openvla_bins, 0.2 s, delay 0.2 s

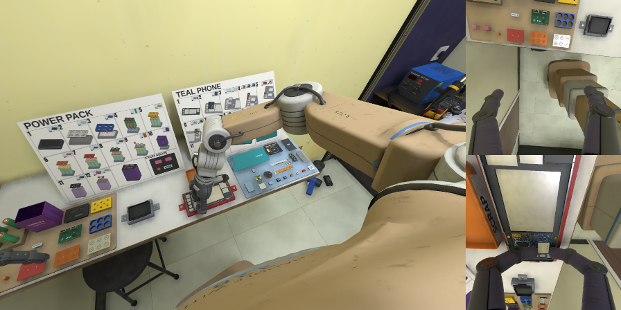R -126 171 638, -29 70 65, 38 71 -60, 15, tips 0 -16 130, 0 15 131. L -423 220 314, 0 65 76, 86 -39 33, 126, tips 0 75 146, 0 -74 147. Base. Head -30 50. Camera 618, 0 -64 -77

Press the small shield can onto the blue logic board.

128 126 126 128 128 128 28 128 131 128 128 126 128 128 128 128 128 128 128 255 128 128 128 128 128 128 128 128 128 128 128
